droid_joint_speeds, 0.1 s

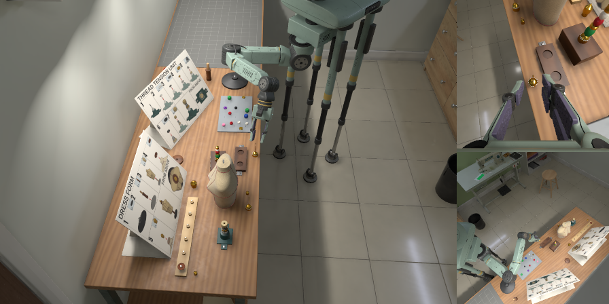R joints 39 97 -76 120 -104 79 55, 725 212 92, 48 26 -83, 47 -88 0, 34. Torso joints 568. Base. Camera 1595 1052 1360, -42 -51 -75, -76 66 -2

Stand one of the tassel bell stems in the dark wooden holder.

[-0.09, -0.12, -0.23, -0.16, -0.20, -0.15, -0.05, 0.85, 0.000, 0.000, 0.000, 0.00]
